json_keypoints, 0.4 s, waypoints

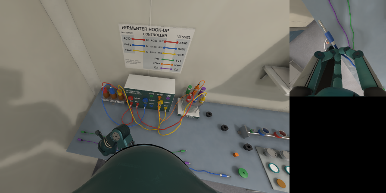R 254 196 104, -2 11 -99, 31 -94 -11, 0, tips 0 -5 152, 10 6 153, -6 3 152. Base. Camera 105 -1 815, 61 -1 -79, -1 -100 0
{"arm": {"points": [255.5, 183.1, 223.6, 250.5, 205.8, 105.4, 256.8, 186.9, 103.2], "thumb": [0.0, -5.3, 152.0], "index": [10.0, 5.7, 152.7], "middle": [-6.1, 3.5, 152.0]}, "base": [0.0, 0.0, 0.000]}

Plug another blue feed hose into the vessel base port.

{"arm": {"points": [289.2, 148.0, 300.9, 290.8, 196.1, 189.1, 296.2, 155.8, 179.6], "thumb": [0.0, 15.4, 138.5], "index": [-17.8, -10.5, 132.1], "middle": [19.3, -10.5, 131.9]}, "base": [-0.3, 0.0, 0.000]}
